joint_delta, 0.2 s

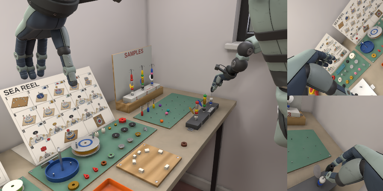R joints 156 63 12 128 55 33 25, 460 -395 900, 37 21 -91, 51 -86 1, 4, tips 13 26 105, 13 49 106, 6 37 54, -8 35 48. L joints 162 16 -65 68 -70 -44 6, 435 503 1198, -1 0 -100, -100 0 1, 81, tips 13 10 103, 18 -89 104, 3 -89 105, -11 -90 102. Torso joints 669. Base. Camera 107 697 1294, 56 -75 -36, -81 -59 -3

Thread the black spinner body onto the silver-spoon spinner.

R465505498493472525488496t501508498i501492497m500500500r500499501 B500500500
